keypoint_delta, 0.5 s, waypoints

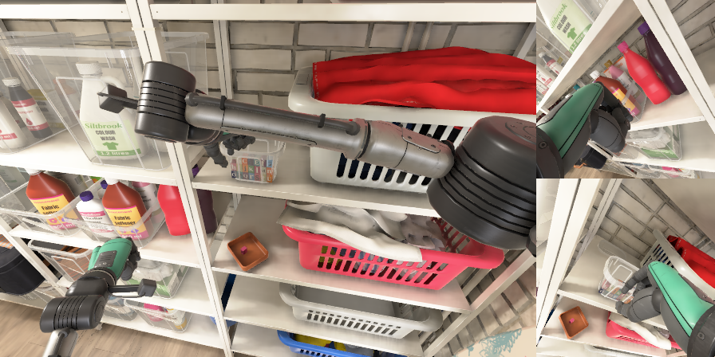R -79 230 397, 3 95 32, 32 -31 90, 7, tips 15 31 124, 16 62 125, 7 44 74, -10 41 66, -22 39 59. L -334 513 368, -10 87 49, 18 50 -85, 0, tips 21 -44 80, 18 -48 125, 6 -44 75, -10 -40 66, -22 -38 60. Camera 1529, 0 58 81, 100 0 0

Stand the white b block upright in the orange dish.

R512482558501498507498496507t500500500i500500500m500500500r500500500l500500499 L500499500t500500500i499500500m500500500r500500500l500500501
